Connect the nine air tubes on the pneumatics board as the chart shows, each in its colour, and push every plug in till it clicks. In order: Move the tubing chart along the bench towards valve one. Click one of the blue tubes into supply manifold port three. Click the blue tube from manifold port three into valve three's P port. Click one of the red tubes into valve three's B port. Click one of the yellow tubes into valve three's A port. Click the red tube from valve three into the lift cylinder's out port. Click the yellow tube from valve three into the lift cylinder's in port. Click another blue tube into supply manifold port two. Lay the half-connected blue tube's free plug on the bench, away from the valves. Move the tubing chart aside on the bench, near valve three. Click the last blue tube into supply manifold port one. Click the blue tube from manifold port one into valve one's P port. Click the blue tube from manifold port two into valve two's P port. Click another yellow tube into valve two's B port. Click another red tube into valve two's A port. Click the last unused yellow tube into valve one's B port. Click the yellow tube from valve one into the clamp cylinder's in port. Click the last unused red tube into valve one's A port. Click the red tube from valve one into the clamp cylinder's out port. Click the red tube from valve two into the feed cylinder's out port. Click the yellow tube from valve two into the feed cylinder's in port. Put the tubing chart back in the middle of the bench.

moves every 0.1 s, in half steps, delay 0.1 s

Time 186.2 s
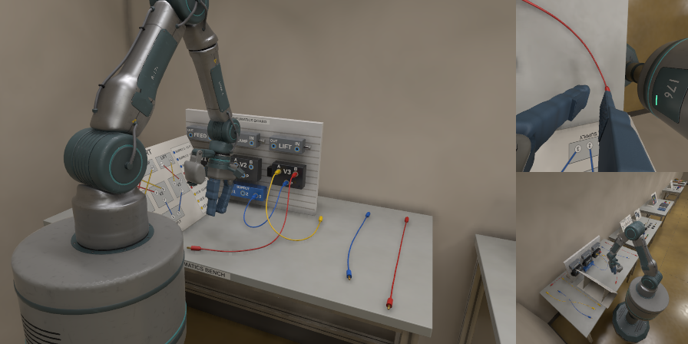C518 R467620516489596476440474424022e451474496

R475516495499444506500
R477518494497444506500
R480522493496446506500
R481524491497448505500
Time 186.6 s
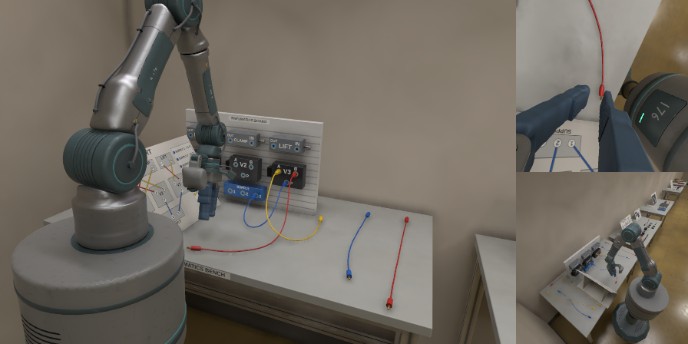C518 R462624516496596471479471407022e447476501

R486526488496452503500
R489528489496460502500
R494532488498476502500
R499532488500490500500
